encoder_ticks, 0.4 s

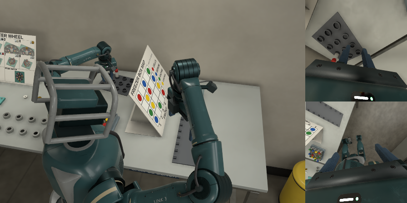R joints 135 33 -83 94 -46 115 -106, 328 -128 447, 0 0 -100, 0 -100 0, 110. L joints 92 96 -93 85 -96 88 -106, 332 635 106, 0 11 -99, -99 11 1, 36. Torso joints 405. Base. Camera -34 -644 1122, 33 66 -68, 88 -47 -2
3582,2419,1109,3114,1519,3361,842,110,3096,3135,988,3017,954,3045,837,36,405,0,0,2048

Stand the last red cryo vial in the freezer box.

3582,2419,1109,3114,1520,3361,842,110,3066,2943,995,2654,956,2983,622,36,405,0,0,2048
